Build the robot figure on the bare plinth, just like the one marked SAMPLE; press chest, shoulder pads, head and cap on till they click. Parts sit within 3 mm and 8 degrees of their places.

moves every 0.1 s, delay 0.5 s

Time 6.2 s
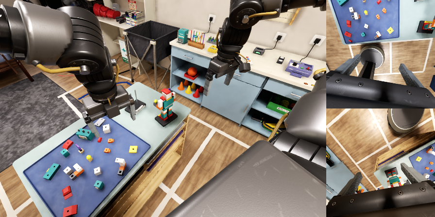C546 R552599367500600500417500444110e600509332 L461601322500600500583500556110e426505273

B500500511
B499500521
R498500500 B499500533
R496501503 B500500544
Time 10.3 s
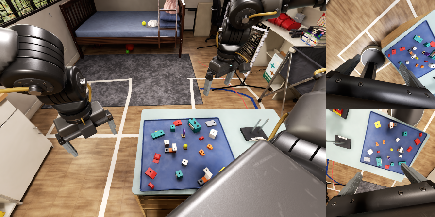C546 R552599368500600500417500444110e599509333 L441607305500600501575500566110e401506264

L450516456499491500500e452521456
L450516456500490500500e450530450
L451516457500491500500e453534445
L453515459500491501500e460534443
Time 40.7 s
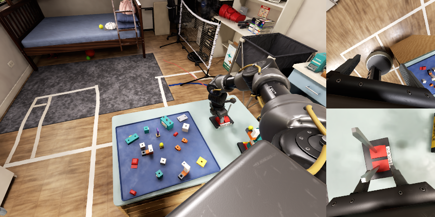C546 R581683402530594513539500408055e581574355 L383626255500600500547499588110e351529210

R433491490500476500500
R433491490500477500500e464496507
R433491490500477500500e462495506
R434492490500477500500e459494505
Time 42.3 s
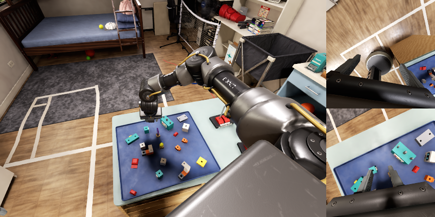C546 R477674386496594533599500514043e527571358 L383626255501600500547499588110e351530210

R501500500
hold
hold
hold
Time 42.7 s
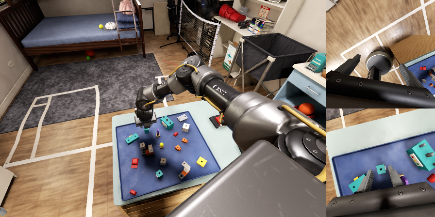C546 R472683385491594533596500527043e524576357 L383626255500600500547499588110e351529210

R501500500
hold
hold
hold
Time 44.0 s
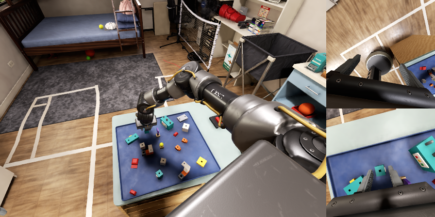C546 R473690385491594533596500527043e523581355 L383626255501600500547499589110e351529210

R500498500
R500488500500501500500
R502474501500503500500
R511459502500510500500
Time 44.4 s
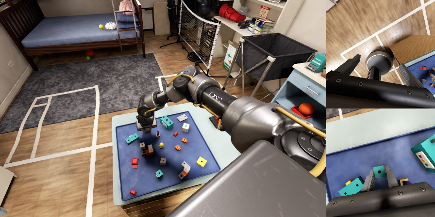C546 R473692385491594533596500527028e523583354 L383626255501600500547499588110e351529210

R522450504500517500500e518465512
R540453507500522500500e530465513
R554465509499523500500
R565477511499524499500
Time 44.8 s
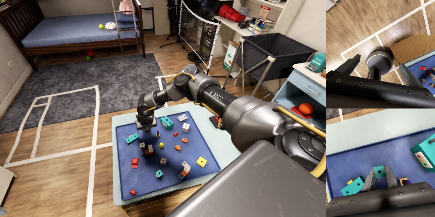C546 R473687385491594533597500525028e524580355 L383626255501600500547499589110e351529210

R568483513499524499500
R569486512500524499500
R569486511500524500500e548487500
R569485511500524500500
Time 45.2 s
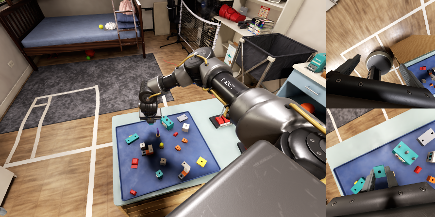C546 R487669388500594535600501499028e536567361 L383625255501600500547499589110e352529210

R568485511500524500500
R568486511500524499500
R568486511500524499500
R568486510500524499500
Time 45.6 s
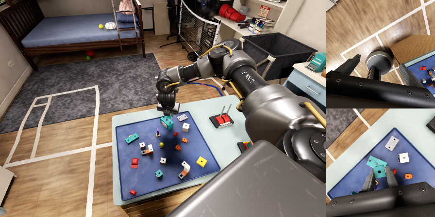C546 R514663392511594532594500466028e555562362 L383625255501600500547499589110e351529209

R567485510500523500500e538492488
R567485510500523500500e533491488
R567486510500523500500
R562488509500522499500
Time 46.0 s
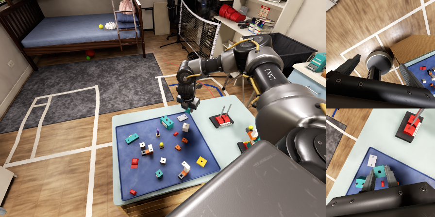C546 R545656397522594526575500434028e574559359 L383625255501600500547499589110e351529209

R555491508500519499500
R542497506500515499500
R531502505500512500500
R516503503
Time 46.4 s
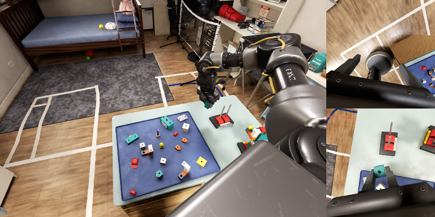C546 R569652401529594518553500415028e588556354 L383626255501600500547499588110e351529210

hold
hold
hold
hold
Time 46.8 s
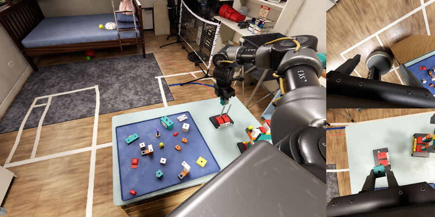C546 R587650404532594511533500405028e593557351 L383626255501600500547499589110e351529210

hold
R499499499
hold
hold
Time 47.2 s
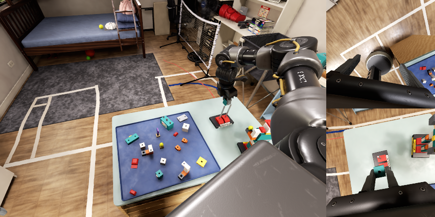C546 R589651404532594511531500405028e593557351 L383626255501600500547499589110e351529210

R500500500
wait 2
R499505500
R499509501
R500510501
R500509500
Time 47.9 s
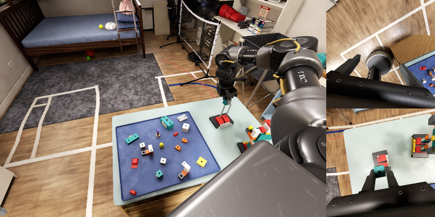C546 R588650404532594511531500405028e593557351 L383626255501600500547499588110e351529210

R500508500
R500507500
hold
hold
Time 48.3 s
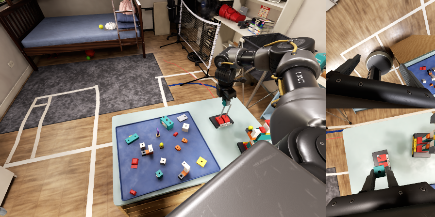C546 R588653404532594510531500405028e592559352 L383626255501600500547499588110e351529210

hold
R500506500
R500513500
R500522500
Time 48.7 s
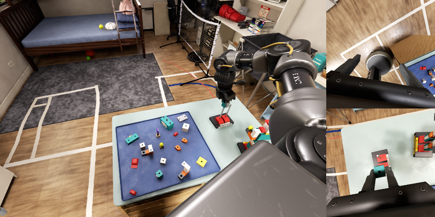C546 R588656404532594510531500405028e592560352 L383626255501600500547499589110e351529210

R500528500
R500536499
R500540500e483520505
R500539500e482523505
R500532500e486520502
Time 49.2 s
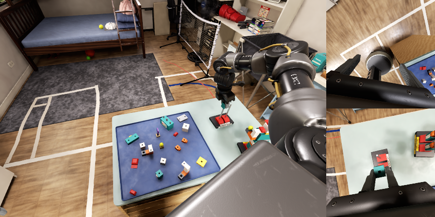C546 R588659404532594511531500405028e590563353 L383626255501600500547499589110e351529210

R500524499
R500515500
R500508500500501500500
R499505500
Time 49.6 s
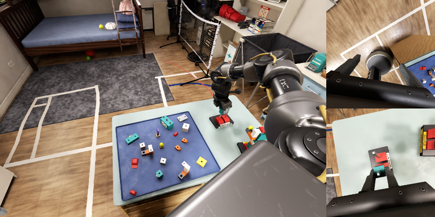C546 R588674404533594510531499405028e584571354 L383626255501600500547499589110e351529210

hold
R500501500
hold
hold
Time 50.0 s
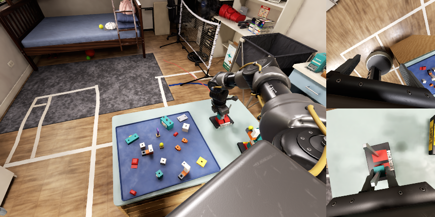C546 R588683404532594510531500405028e581576354 L383626255501600500547499589110e351529210

hold
R500499500500500500510
R500499500500500500507
hold
hold
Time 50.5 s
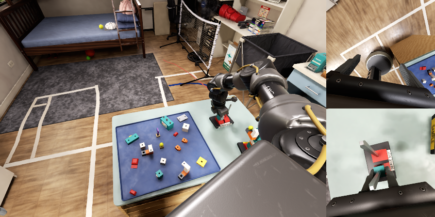C546 R588684404533594510531500405028e580577354 L383626255501600500547499589110e351529210

R500494499
R500482500
R492471493500499500500
R479466481500497500500
R466472469500496500500
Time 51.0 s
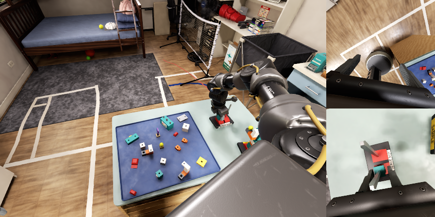C546 R588684404533594510531500405035e580577354 L383626255501600500547499589110e351529210

R457483460500496500500
R450493455500496500507e495493503
R449498454499495500500
R448499453499495500500
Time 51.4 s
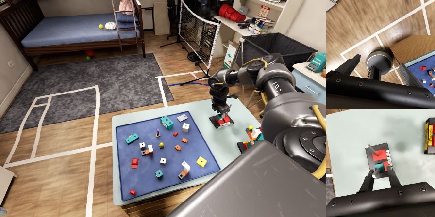C546 R585674401532594511532500405035e586569353 L383626255501600500547499588110e351529210

R448500452499495500500
R448500452499496500500e460503513
R449500453499496500500e448500514
R449499454500496499500e438496514
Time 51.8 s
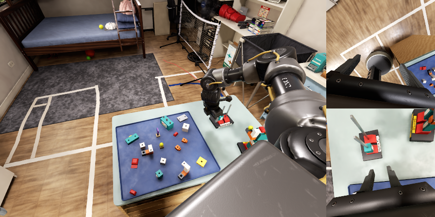C546 R566669384531594514538501408037e586566354 L383626255501600500547499589110e351529210

R449499453499495499500e431497510
R448499453499495500500e425493506
R450498453499496500500e424497499
R450498454500496500500e421496493
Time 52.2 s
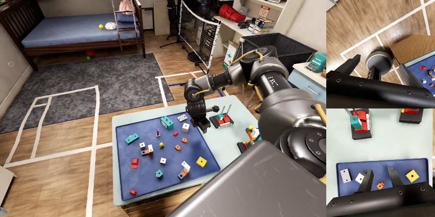C546 R545669366530594515544501410042e571567359 L383626255500600500547499589110e351529210

R450499454500495500500e422500486
R449500454499495500500e420497478
R450503454499496500500e424500471
R455512458500496500500
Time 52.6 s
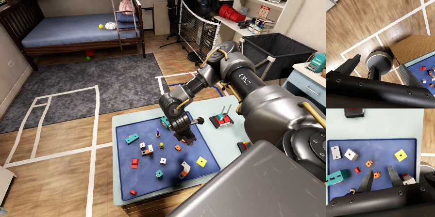C546 R523669345530594518550500414042e542565361 L383626255501600500547499588110e351530210

R463525466500496500500
R475533477499496500500
R488532489
R496523496500498501500
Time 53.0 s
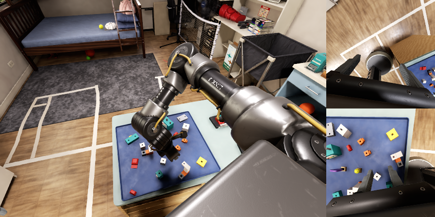C546 R505669328529594519555500417042e510564353 L383626255501600500547499589110e351529210

R500511500
R500502500
hold
hold
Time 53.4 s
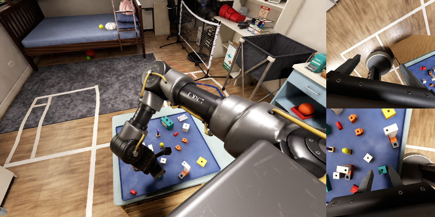C546 R494680318528594520559499419042e497576344 L383626255501600500547499588110e352529210

R500508500
R500515500
R501519499
R500517500
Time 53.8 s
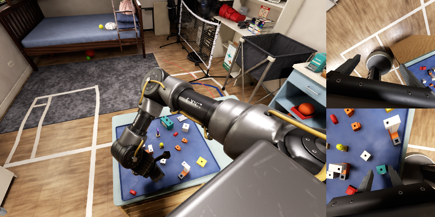C546 R493683318527594521560500420042e496578343 L383626255501600500547499588110e351529210

R500513500
R500508500500500500460
R500504499500500500460
R500502500500500500460
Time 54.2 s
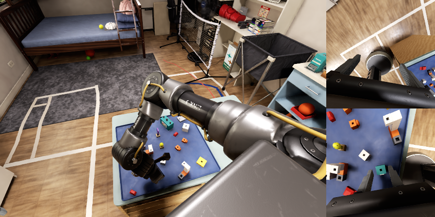C546 R493688318527594521560500420042e497582342 L383626255501600500547499589110e351529210

R500500500
R500498500
R501488500e498488503
R503476503500498500500e499478507
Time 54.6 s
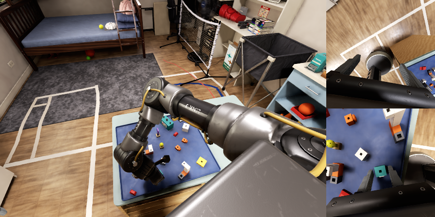C546 R493692318528594521560500420028e497585341 L383626255501600500547499589110e351529210

R513466512500494500500e509469516
R526463523500489500500e523466524
R539468534500486500500e537467529
R546476539500484499500
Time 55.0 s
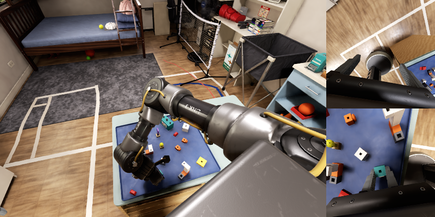C546 R493690318527594521560500420027e497584341 L383626255501600500547499589110e351529210

R549481541500484499500
R550482542500484500500e578483528
R550482542500485500500e591485524
R549483542500485500500e601489514
